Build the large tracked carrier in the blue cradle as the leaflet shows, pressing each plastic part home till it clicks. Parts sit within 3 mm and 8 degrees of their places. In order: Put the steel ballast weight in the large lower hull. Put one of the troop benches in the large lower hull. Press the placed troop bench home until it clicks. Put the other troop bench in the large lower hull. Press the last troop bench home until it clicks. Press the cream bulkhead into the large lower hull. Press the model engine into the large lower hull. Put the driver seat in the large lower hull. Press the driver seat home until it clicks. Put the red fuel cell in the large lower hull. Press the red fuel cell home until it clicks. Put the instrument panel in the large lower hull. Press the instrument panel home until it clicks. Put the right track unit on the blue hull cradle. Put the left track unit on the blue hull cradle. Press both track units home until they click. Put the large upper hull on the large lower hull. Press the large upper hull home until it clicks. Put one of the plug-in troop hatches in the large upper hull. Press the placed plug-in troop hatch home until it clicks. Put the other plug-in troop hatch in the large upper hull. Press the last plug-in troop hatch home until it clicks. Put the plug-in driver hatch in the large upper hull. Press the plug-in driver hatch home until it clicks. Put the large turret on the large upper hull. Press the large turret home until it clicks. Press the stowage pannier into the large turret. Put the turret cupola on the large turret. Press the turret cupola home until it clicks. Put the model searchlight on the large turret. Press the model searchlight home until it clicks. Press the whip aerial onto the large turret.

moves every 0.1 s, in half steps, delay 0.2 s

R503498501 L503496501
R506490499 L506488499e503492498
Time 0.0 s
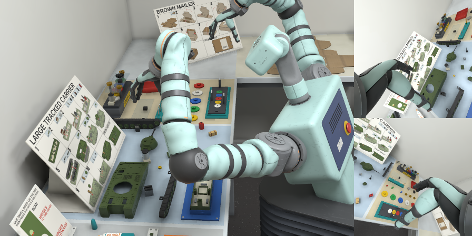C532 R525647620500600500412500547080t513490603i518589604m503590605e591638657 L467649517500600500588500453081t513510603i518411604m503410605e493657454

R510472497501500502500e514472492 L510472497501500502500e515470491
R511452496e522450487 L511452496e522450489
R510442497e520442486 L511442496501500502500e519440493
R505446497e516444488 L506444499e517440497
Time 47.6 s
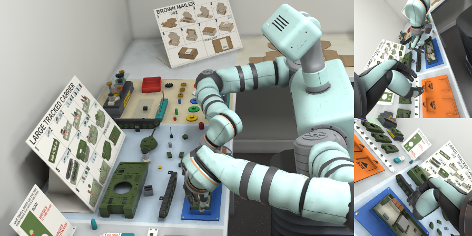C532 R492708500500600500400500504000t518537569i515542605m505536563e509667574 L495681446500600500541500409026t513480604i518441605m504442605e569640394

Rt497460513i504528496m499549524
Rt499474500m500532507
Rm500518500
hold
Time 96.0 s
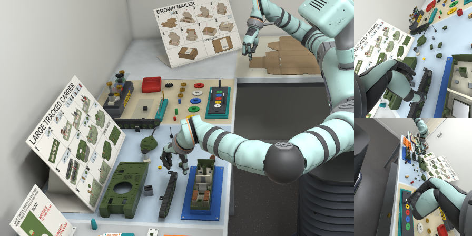C532 R552682652500600500435500424000t518537568i515540604m505536562e621681689 L479708516502600501576499436046t513493604i517432605m503436605e546655447

L432502496500560504500t500496500
L440508496500552504500t500497499i500504499m500502499
L456522496499540503500t501483496i500512497m500506498
L473532497499526503500t500496500i500502500m500501500
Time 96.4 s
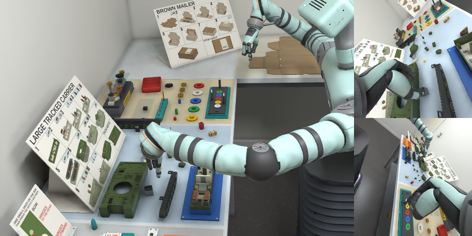C532 R552682652500600500435500424000t518537568i515540604m505536562e621681689 L463708516501600500538500408034t513485605i517438605m503439605e535664461

L489532497498514501500t500502501i500497501m500498501
L501526497
L503516498
L503508498t500502500
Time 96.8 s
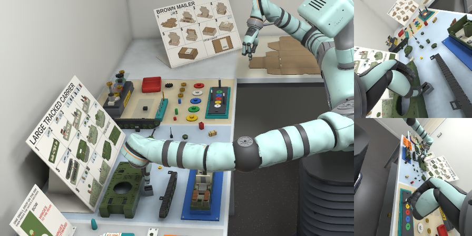C532 R552682652500600500435500424000t518537568i515540604m505536562e621681689 L456715516501600501517501401026t513479604i517441605m503440605e528670477

hold
hold
L503496498
hold
hold
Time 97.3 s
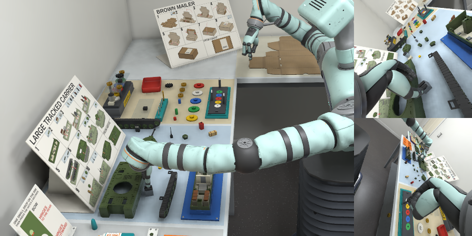C532 R552682652500600500435500424000t518537568i515540604m505536562e621681689 L456718516500600500517500401030t512482604i517440605m503439605e528671477

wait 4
L506496499
hold
hold
hold
L505506497
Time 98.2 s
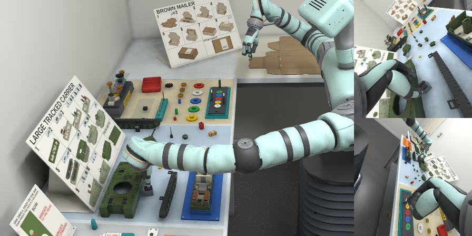C532 R552682652500600500435500424000t518537568i515540604m505536562e621681689 L456717515500600500517500401030t512482604i517440605m503439605e528671477

L506514499
L504518500
L504518500
L504514500
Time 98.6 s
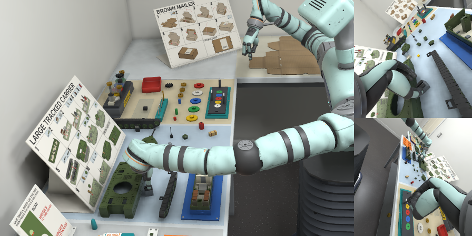C532 R552682652500600500435500424000t518537568i515540604m505536562e621681689 L456720515500600500517500401030t512482604i517440605m503439605e529672477

L503510498
L503506498
L503504498
hold
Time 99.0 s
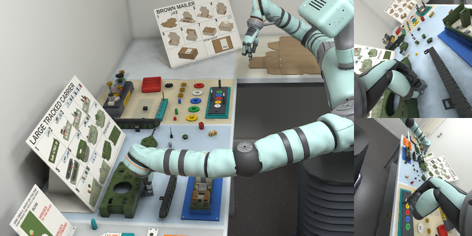C532 R552682652500600500435500424000t518537568i515540604m505536562e621681689 L456723515500600500517500401030t512482604i517440605m503439605e529674477

hold
Lt500497500i500502500m500503500
Lt500495500i500505500m500505500
Lt500495500m500506500
Lt500496500i500505500m500506500
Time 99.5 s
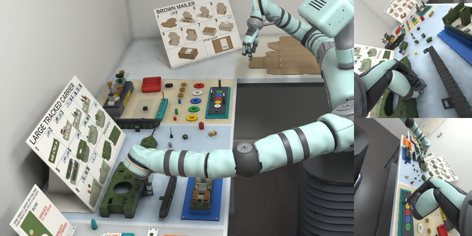C532 R552682652500600500435500424000t518537568i515540604m505536562e621681689 L456724515500600500517500401028t513481604i517441605m503440606e529675478

Lt500496500i500505500m500506500
Lt500496500i500505500m500506500
Lt500496500i500505500m500506500
Lt500498499i500501499m500501499
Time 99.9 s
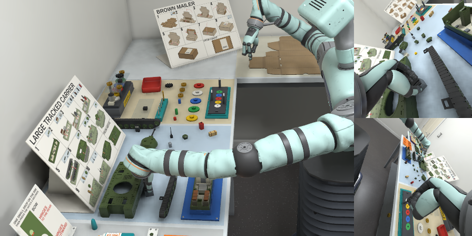C532 R552682652500600500435500424000t518537568i515540604m505536562e621681689 L456724515500600500517500401017t513476604i517446605m503447606e529675478

Lt500493498i500503499m500502498
Lt501489497i500505498m500502498
Lt501489497i500506498m500504498
Lt501489497i500507498
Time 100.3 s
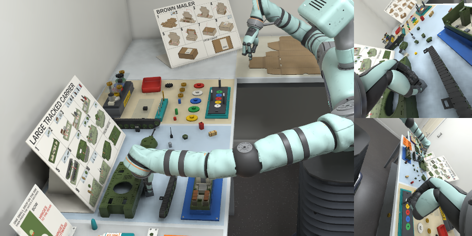C532 R552682652500600500435500424000t518537568i515540604m505536562e621681689 L456724515500600500517500401015t513476604i517448605m503449606e529675478

hold
hold
L504482500
L506462499
L506442499501498502500
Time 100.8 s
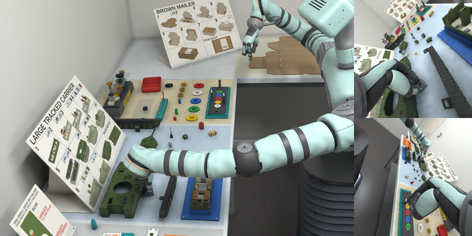C532 R552682652500600500435500424000t518537568i515540604m505536562e621681689 L456724515500600500517500401014t513475604i518448605m503449605e529675478

L510426501501494502500
L530422503500478500500
L553430508500462500500
L573456510502450499500
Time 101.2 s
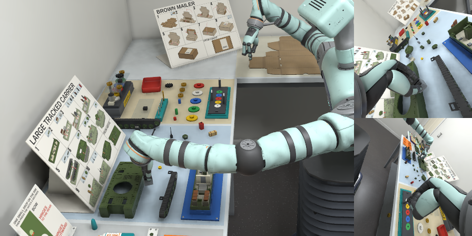C532 R552682652500600500435500424000t518537568i515540604m505536562e621681689 L458711516499600500522500402014t513475604i518448605m503449605e529669473

L582482512502442499500
L583496514502440499500
L584498516503440498500
L584498516503440498500
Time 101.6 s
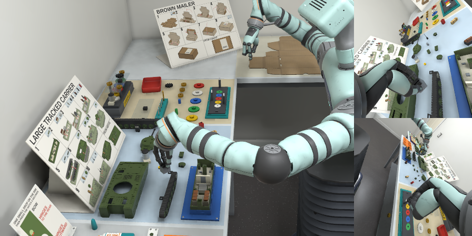C532 R552681652500600500435500424000t518537568i515540604m505536562e621681689 L471703518499600499553500415014t513475604i518448605m503449605e540660453

L581498515502442499500
L576500515502444499500
L571502514502448499500
L557504510502456499500
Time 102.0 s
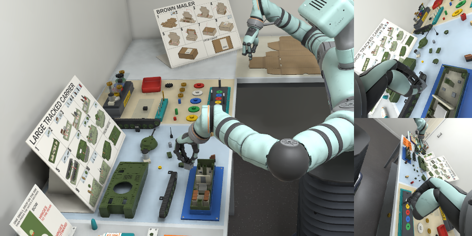C532 R552682652500600500435500424000t518537568i515540604m505536562e621681689 L491704522499600500587501451014t513475604i518448605m503449605e548652445

L545508508502464499500
L528514504502478499500
L514518501502490499500
L506514499
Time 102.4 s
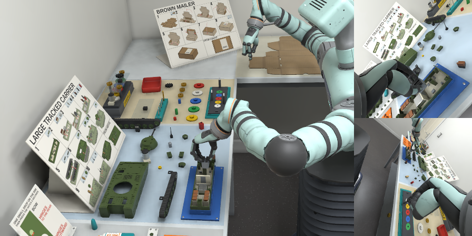C532 R552682652500600500435500424000t518537568i515540604m505536562e621681689 L502706524499600501598502480014t513475604i518448605m503449605e547650447

L502506499
L502502499
hold
hold
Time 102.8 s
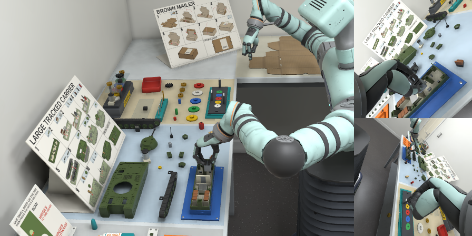C532 R552682652500600500435500424000t518537568i515540604m505536562e621681689 L503709524499600501598501482014t513475604i518448605m503449605e546651448

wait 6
L499496498
hold
hold
L502498499
